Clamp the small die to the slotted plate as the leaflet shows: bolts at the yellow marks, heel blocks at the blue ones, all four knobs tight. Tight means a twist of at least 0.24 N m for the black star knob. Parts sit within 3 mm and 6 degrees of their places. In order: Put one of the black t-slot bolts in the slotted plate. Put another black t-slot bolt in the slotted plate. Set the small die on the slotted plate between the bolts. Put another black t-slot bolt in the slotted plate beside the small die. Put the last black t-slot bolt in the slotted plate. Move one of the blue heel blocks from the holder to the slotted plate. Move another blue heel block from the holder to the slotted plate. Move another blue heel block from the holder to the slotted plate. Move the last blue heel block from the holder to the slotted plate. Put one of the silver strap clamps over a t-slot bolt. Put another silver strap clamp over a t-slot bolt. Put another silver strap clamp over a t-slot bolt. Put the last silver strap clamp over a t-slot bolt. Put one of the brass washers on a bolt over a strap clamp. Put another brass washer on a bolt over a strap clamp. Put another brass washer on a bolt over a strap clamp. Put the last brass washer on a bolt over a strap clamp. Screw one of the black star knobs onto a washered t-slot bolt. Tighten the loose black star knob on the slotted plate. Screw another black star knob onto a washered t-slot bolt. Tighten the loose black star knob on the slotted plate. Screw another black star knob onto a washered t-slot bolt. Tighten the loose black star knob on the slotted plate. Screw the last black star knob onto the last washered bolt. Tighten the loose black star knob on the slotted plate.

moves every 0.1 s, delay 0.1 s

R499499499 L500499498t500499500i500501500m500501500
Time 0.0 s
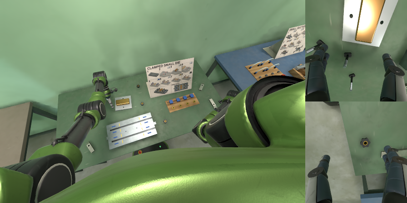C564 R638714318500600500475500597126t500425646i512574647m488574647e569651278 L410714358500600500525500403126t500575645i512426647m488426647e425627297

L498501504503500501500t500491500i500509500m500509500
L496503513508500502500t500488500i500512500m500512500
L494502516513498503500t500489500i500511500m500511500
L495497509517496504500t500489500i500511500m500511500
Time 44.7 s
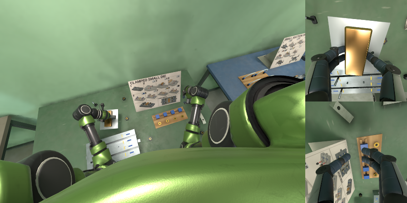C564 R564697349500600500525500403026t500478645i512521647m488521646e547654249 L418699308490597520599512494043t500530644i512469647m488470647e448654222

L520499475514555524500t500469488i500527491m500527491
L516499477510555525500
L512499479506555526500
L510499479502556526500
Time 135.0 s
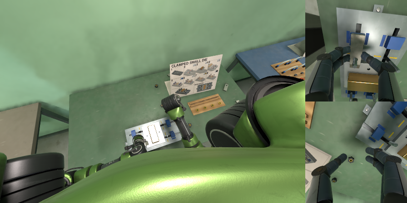C564 R532681323500600500442500419044t500469645i512531646m488530647e563651237 L480696264501600497469503595021t500519644i512481646m488481646e404646219

R536482504500514500500 Lt500501500i500499500m500499500
R554485507500520500500 Lt500502500i500497500m500497500
R568491508500525500500 Lt500503500i500496500m500496500
R574495509500526499500 L500498500t500506500i500493500m500493500
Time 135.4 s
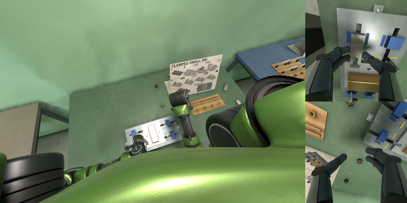C564 R546676325499600500428499430044t500469645i512531646m488530647e558651236 L480696265501600497470503595027t500522645i512478646m488478647e404646219

R577498509500525499500 L500490500t500507500
R578499509500522499500 L500478500i500496500
R578500509500519499500 L500464502t500502501
R578500509500516498500 L499453505500499500500
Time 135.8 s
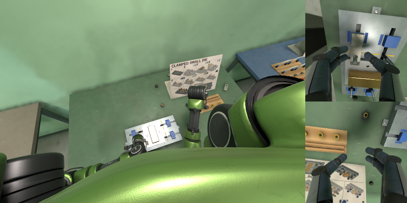C564 R573675328498600500411499454044t500469645i512531646m488530647e548652240 L480692265501600498470503595040t500529645i512472647m488472647e405646219

R578500509500513498500 L494448515500494500500
R578500510500510498500 L488450527500488500500
R578500509500507499500 L480464543500482500500
R578499509500504499500 L472480554500478501500
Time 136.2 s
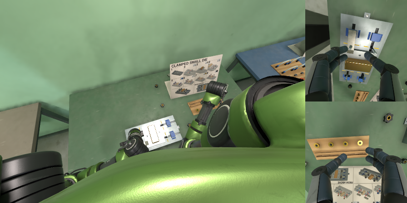C564 R600675332499600500405499468044t500469645i512531646m488530647e546654254 L477674271502600498461503592040t500529646i512472647m488472647e411648217

R578499509 L461493558501476502500
R577499510500501498500 L452499554501476502500
R577499510 L442501543501477502500
R576499509 L435501531502477502500
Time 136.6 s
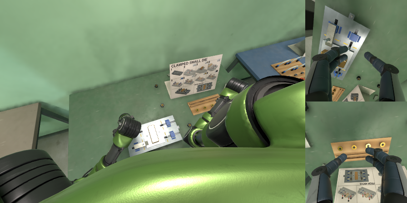C564 R627675335499600500404499471044t500469645i512531646m488530647e556654269 L463671290502600498437503578040t500529646i512472647m488472647e427652214

R577499509 L429501516502476502500
R576500509 L428503505501475502500
R576503509 L434512497501477502500
R576507509 L444522494501480502500
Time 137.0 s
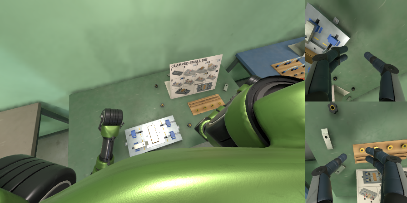C564 R654676338499600499404499471044t500469645i512531646m488530647e573649280 L439671297502600499417502556040t500529646i512472647m488472647e437652211

R573514509501500499500 L463528495501487502500
R567522508 L480528497
R548535506 L493520498500498501500
R528544503 L497510498
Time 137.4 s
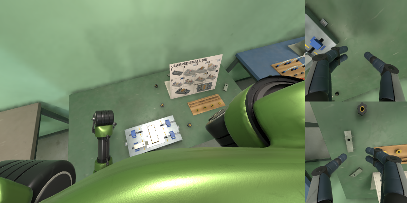C564 R679682341499600500404499471044t500469645i512531646m488530647e590640288 L427680296501600499410501544040t500529646i512472647m488472647e442651206

R511544501
R503535500
R499521500
R498509500500499499500
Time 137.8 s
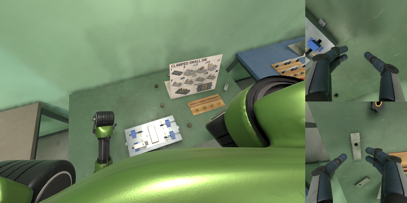C564 R684696342499600500404499471044t500469645i512531646m488530647e595637290 L426682296501600499410501543040t500529646i512472647m488472647e442651205

hold
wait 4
R499498498 L499500498
hold
hold
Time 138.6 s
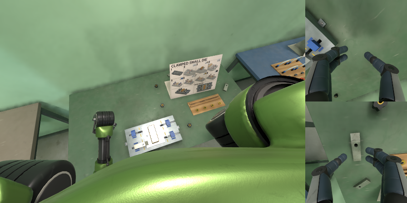C564 R684697342500600500405500470044t500469645i512531646m488530647e594637290 L427682296500600499410501543040t500529646i512472647m488472647e442651205

hold
R499506499
R499515499t500503501i500496500m500497500
R499523499t500507499i500494499m500494499
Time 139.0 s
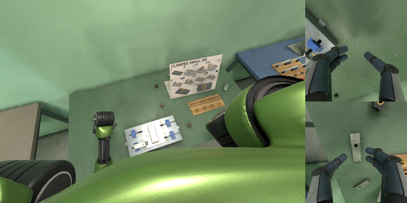C564 R684700342500600500405500470044t500469645i512530646m488530647e594637290 L427682295500600499410501543040t500529646i512472647m488472647e442651205

R499525499501501500500t500502500i500497500m500497500
R499523499t500509498i500493499m500492499
R499519499t500498501i500501501m500500501
R499511499t500498501
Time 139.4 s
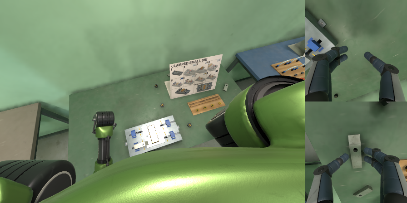C564 R684708342500600500404500471031t500476644i512524646m488524646e595637291 L427682295500600499410501543040t500529646i512472647m488472647e442651205

Rm500503500
hold
Rt500504500i500495500m500495500
Rt500505500m500495500
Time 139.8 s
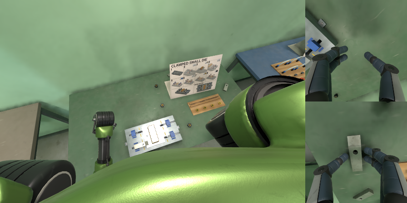C564 R684710342500600500404500471037t500472646i512527647m488526646e596636291 L427682295500600499410501543040t500529646i512472647m488472647e442651205

Rt500505500i500494500
Rt500505500i500494500m500495500
Rt500505500i500494500m500495500
Rt500501500i500494500m500495500
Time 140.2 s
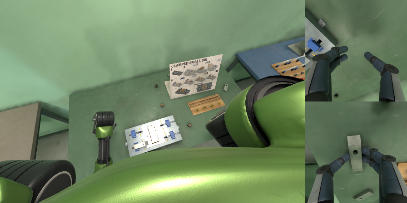C564 R684710342500600500404500471026t500477646i512521647m488521647e596636291 L427682295500600499410501543040t500529646i512472647m488472647e442651205

Rt500506498i500495498m500496498
Rt500518492i500486494m500487494
R500500499t500530485i500478490m500479491
Rt500532483i500475489m500476490
Rt500530484m500476490
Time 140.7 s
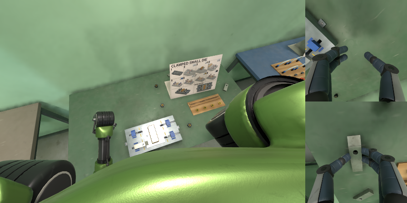C564 R684710342500600500404500471022t500480644i512519646m488519646e596636291 L427682295500600499410501543040t500529646i512472647m488472647e442651205

Rt500529485
Ri500475489
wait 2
R499487499
R496475499
R482464499500499499500
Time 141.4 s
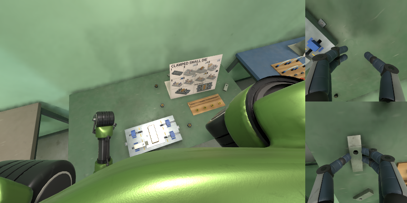C564 R683709342500600500404500471021t500481644i512519646m488519646e595636291 L427682295500600499410501543040t500529646i512472647m488472647e442651205

R463461498500498500500 L498500498
R442467497500497500500
R430475498500496500500
R422485497500495500500
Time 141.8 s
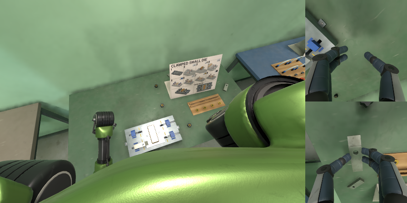C564 R673697342500600500405501469021t500481644i512519646m488519646e585643286 L426682295500600499410501543040t500529646i512472647m488472647e442651205

R421491498500495501500
R420494497500494501500 L500499499
R421495497500494501500
R420495496500493501500
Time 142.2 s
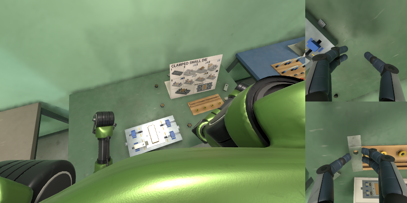C564 R646693341501600501407501464021t500481644i512519646m488519646e567652277 L427682295500600499410501543040t500529646i512472647m488472647e442651205

R420495496500493501500
R420494496500492501500
R420494495499491501500
R421494495500490501500
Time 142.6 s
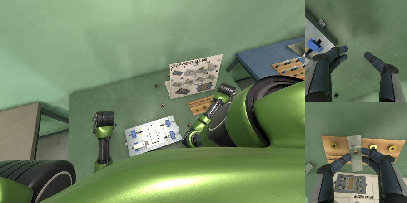C564 R618692340501600500410501456021t500481644i512519646m488519646e552655264 L427682295500600499410501543040t500529646i512472647m488472647e442651205

R421495494500489501500
R421495494500488501500
R421494494500487501500
R421494494500486501500
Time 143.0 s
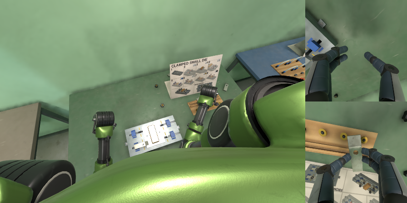C564 R591690339501600500417501445021t500481644i512519646m488519646e545654251 L427682295500600499410501543040t500529646i512472647m488472647e442651205

R421494493500484501500
R421494492500483501500
R421493492500481501500
R421492491499480501500
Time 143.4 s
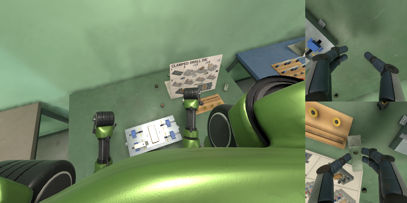C564 R563688337501600500428501430021t500481644i512519646m488519646e549653241 L427682295500600499410501543040t500529646i512472647m488472647e442651205

R421492490499480502500t500528486i500474488m500475489
R421492488499479502500
R422492485500479501500
R423492480500478501500
